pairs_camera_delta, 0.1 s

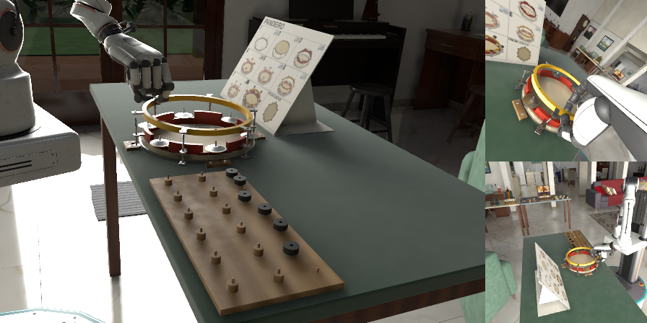R -226 -143 1238, 14 95 27, 83 4 -56, 0, tips 25 53 154, 26 78 157, 9 64 88, -14 61 79, -31 60 72. Base. Camera 426, 6 -92 -38

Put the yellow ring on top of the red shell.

position x=+1 y=+0 z=+0 rotation rx=-0.1 ry=-0.1 rz=-0.2 thumb thumb_x=+1 thumb_y=+14 thumb_z=-5 index index_x=+5 index_y=-20 index_z=-14 middle middle_x=+0 middle_y=+0 middle_z=+0 ring ring_x=+0 ring_y=+0 ring_z=+0 little little_x=+1 little_y=+0 little_z=+0 | base forward=+0 left=+0 turn_left=+0.0
